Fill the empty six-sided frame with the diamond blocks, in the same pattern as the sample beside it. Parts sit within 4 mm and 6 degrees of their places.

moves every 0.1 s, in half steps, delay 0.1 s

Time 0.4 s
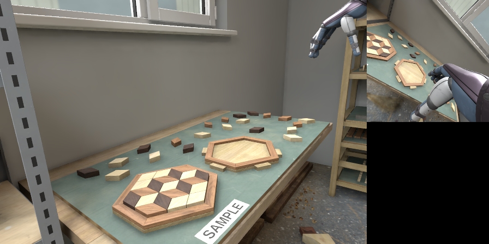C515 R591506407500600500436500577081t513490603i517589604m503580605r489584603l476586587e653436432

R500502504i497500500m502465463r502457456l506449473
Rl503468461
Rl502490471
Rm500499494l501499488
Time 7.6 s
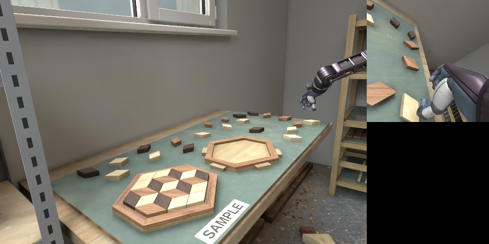C515 R645575538500600500487500599026t513512590i513566591m505537563r491534555l482533551e709507495

R510542460501492498500
R508540464501492498500
R506540478
R503538493
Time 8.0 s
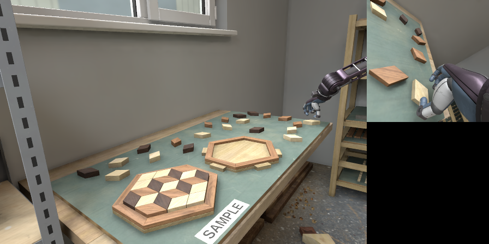C515 R647582530501600500482500598026t513512590i513566591m505537563r491534555l482533551e711509495

R499530502
R498520504
R501510503
hold
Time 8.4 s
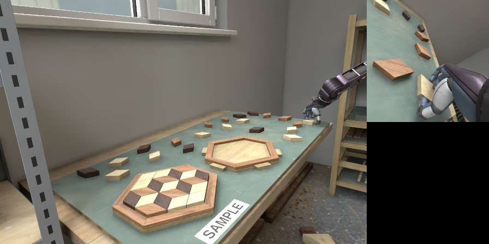C515 R647587530501600500482500598026t513512590i513566591m505537563r491534555l482533551e710512495

hold
hold
Rt501505500i501495500
hold
Ri500495500
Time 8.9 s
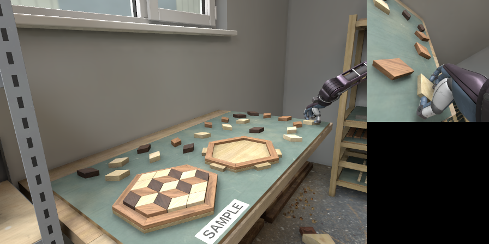C515 R647587530501600500482500598023t513514590i514563591m505537563r491534555l482533551e710512495

Rt500498500i500499500
Rt499501500i500497499m500500499l501500499
Rt500504499i501494498m500500497r500500497l501500498
R499496502t500506499
